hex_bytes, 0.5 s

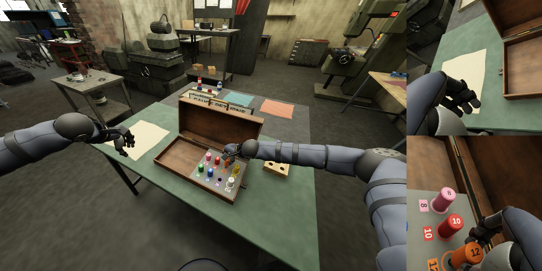R 131 577 445, -2 100 1, -34 -2 94, 22, tips 15 28 124, 24 66 125, 7 64 125, -10 43 56, -22 42 51. L -301 405 368, 0 100 0, 0 0 -100, 34, tips 15 -22 124, 21 -72 125, 4 -71 125, -13 -73 122, -28 -74 109. Base. Head 0 42. Camera 679, 0 67 74, 100 0 0

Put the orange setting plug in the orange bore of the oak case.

7FF80083D800800800EE0800800800800800800800800800800800800800800800800800800800800800A51800800800800800800800800800800800800800800800800800800800800
